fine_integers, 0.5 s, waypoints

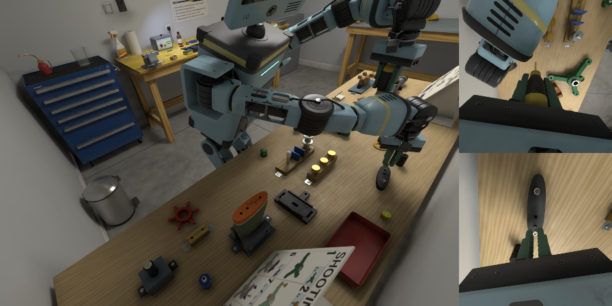R 634 -27 54, 1 0 -100, -97 -24 -1, 10. L 530 5 313, 0 -1 -100, -90 44 0, 29. Base. Camera 483 -773 619, -46 61 -65, 84 53 -9
63410,-2699,5375,-24704,19287,-94,990,52952,455,31290,16654,-26580,99,2890,0,0,0

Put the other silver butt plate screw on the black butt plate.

63427,-2705,3937,-24697,19287,-88,689,52927,441,31271,16560,-26566,46,26,-14,-31,-4
